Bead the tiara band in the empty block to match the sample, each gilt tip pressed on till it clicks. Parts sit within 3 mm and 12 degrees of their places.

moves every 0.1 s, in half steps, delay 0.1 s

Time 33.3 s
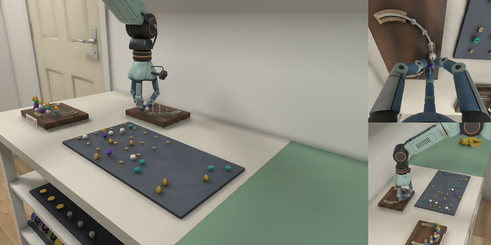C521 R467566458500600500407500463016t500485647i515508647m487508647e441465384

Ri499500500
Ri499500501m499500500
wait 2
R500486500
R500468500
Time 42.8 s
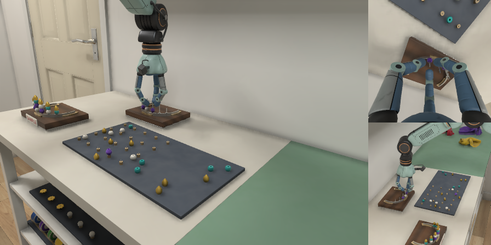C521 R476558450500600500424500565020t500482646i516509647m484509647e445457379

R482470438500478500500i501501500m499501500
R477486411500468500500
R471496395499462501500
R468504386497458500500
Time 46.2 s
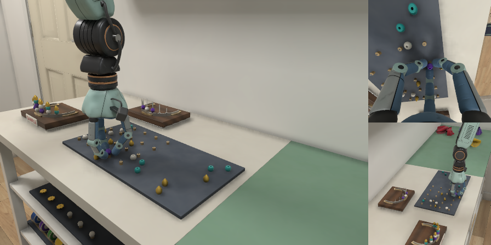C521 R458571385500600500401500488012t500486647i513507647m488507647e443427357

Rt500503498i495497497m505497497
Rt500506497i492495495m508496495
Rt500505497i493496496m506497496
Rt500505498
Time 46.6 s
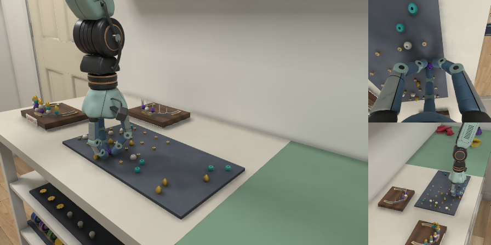C521 R458571385500600500401500488010t500487647i512506647m490506647e443427357

hold
hold
R500486500
R501470504
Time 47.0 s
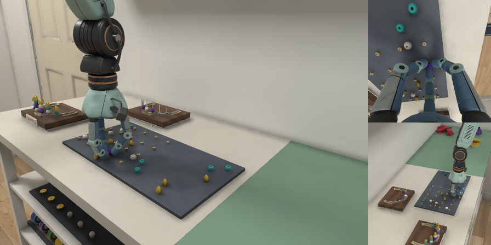C521 R458571385500600500401500488010t500487647i512506647m489506647e443427357

R505456524500494500500
R509452548499486499500m506497497
R514456578499480499500i493496496
R519460601500474500500
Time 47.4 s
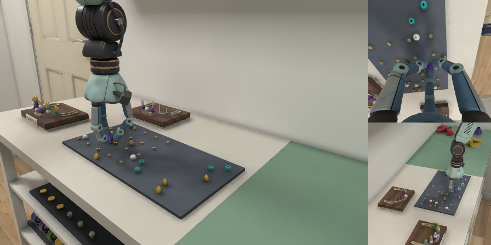C521 R459563390500600500401500483010t500487647i512506647m489506647e440423353

R524466614500470500500t500505497m507497496
R524474620500468500500
R524480623500468500500
R522484621501468501500
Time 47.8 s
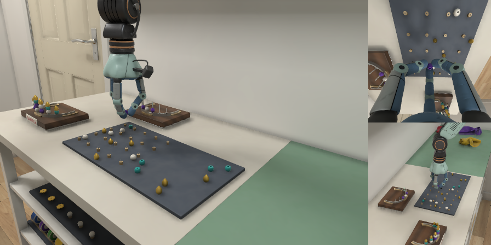C521 R464555414500600499407500462009t500487646i512506647m490506646e439428360

R524488617503470500500
R524492614501472499500
R519498601501474499500
R516504582503478500500
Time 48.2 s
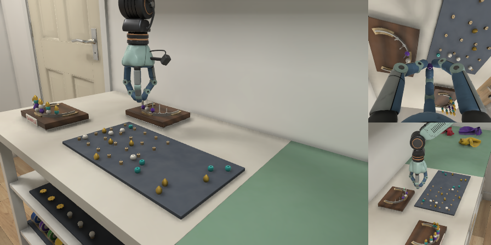C521 R468552440500600499419499442009t500487646i512506647m490506646e441442372

R512508556503484500500
R508510535501492499500
R505508518501496499500
hold
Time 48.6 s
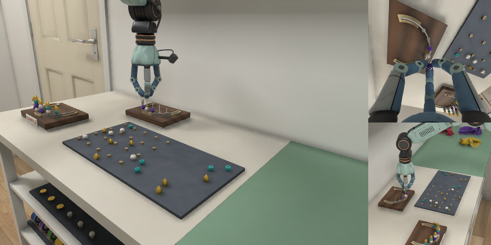C521 R471554453500600499426499432009t500487646i512506647m490506646e442454380

R500500500503500500500
hold
hold
hold
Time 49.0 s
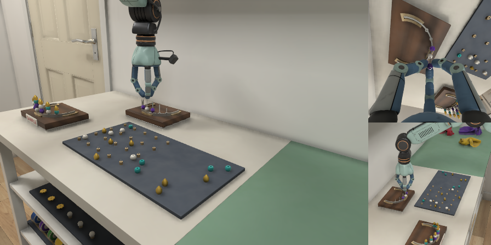C521 R471554454500600500427500432009t500487646i512506647m490506646e442455380

R499502501
R497504500
R497508500t500505498i493495496m506498497
R499510499
R500512500
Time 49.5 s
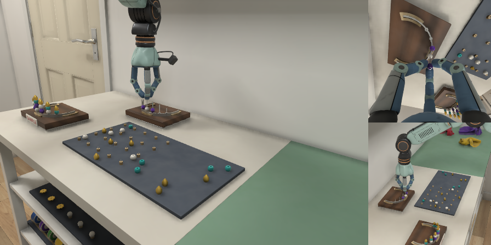C521 R471555454500600500427500432009t500487646i512506647m490506646e442455380

R500510500
R500510500
R500510500
R500510500
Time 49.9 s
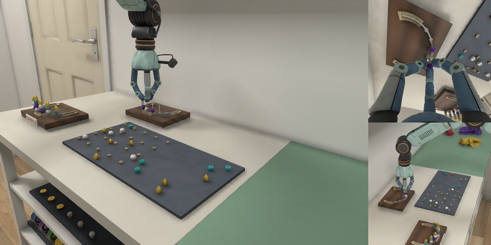C521 R471557454500600500427500432009t500487646i512506647m490506646e442456380

R500510500
R500510500
R500510500
R500510500
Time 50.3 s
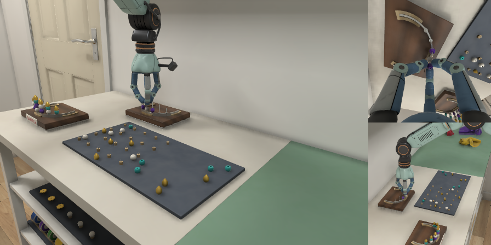C521 R471560454500600500427500432009t500487646i512506647m490506646e442457381

R500512500
R500512500
R500510500t500504499i494496497m504498498
Rt500501499i498499499m502499499
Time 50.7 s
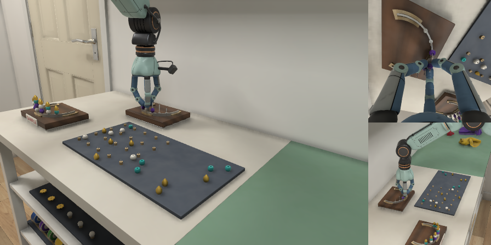C521 R471562454500600500427500432009t500487646i512506647m490506646e443459381

Rt500499500i501501500m499501500
Rt500497500i503502500m497502500
Rt500496500i503502500m497502500
hold
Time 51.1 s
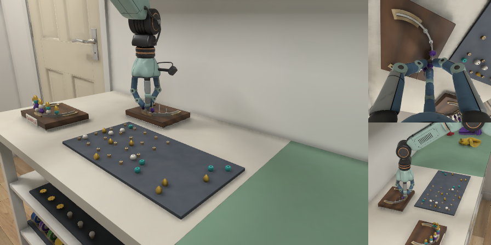C521 R471563454500600500427500432013t500485646i514507647m488507646e443459382

Rm498501500
Rm498501500
hold
hold
R500484500
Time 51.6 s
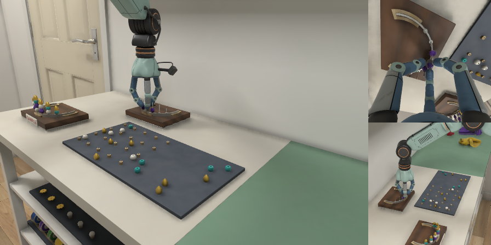C521 R471563454500600500427500432019t500482646i516509647m485509646e443459382

R499468499500502500500t500498500i501501499m498501500
R494454492500508500500
R490452482500518500500i501501500
R481466462500538500500
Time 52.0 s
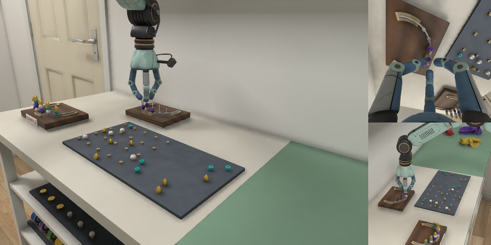C521 R470555452500600500424500435022t500481646i516509646m483510646e442455380

R472486445499556501500
R466500437499564501500
R465506438499564501500
R465510438499564501500
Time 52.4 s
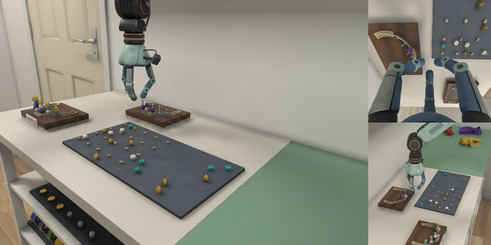C521 R464553441500600500404500472023t500480646i517510647m483510646e439442373

R466512437499564501500
R466518437500564500500
R465522438500564500500
R466530443499560501500
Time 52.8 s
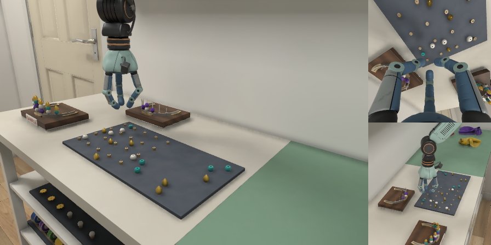C521 R456556427501600501402501521023t500480646i517510647m483510646e436433367

R472534451499552501500
R481536465499536501500
R491530483500518500500
R497518494
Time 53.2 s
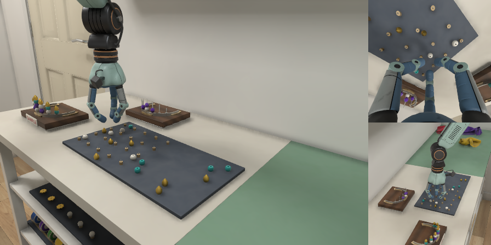C521 R451563417500600500414500552023t500480646i517510647m483510646e435431366

hold
hold
hold
R500512500
R500524500
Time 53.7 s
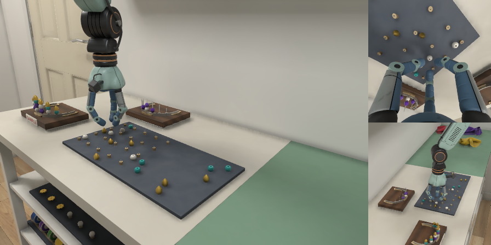C521 R450565417501600500415500553023t500480646i517510647m483510646e435432367

R500528500
R500526500
R500520500
R500516500
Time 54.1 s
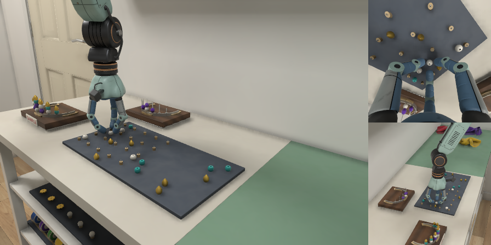C521 R450571417500600500415501553023t500480646i517510647m483510646e436435369

R500512500
R501506501
hold
R500502500
Rt500504500i496498500m504498500
hold
